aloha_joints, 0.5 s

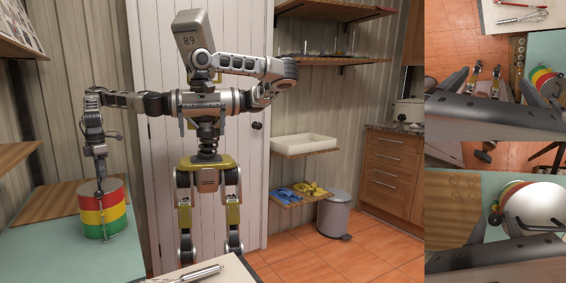R joints 71 115 -85 135 87 -76 -104, 216 -422 182, 0 0 -100, 83 56 0, 41. L joints 110 8 -87 85 -70 97 -101, 403 -31 364, 0 0 -100, 0 -100 0, 110. Torso joints 473. Base. Camera 1109 -59 503, -97 8 -23, 9 100 -3
[1.928, 0.141, -1.526, 1.486, -1.224, 1.691, -1.767, 1.00, 1.243, 2.010, -1.487, 2.352, 1.518, -1.323, -1.808, 0.37, 0.473, 0.000, 0.000, 0.000]

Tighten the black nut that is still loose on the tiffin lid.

[1.933, 0.140, -1.523, 1.481, -1.220, 1.697, -1.770, 1.00, 1.261, 2.009, -1.487, 2.352, 1.524, -1.341, -1.618, 0.19, 0.470, 0.000, 0.000, 0.000]
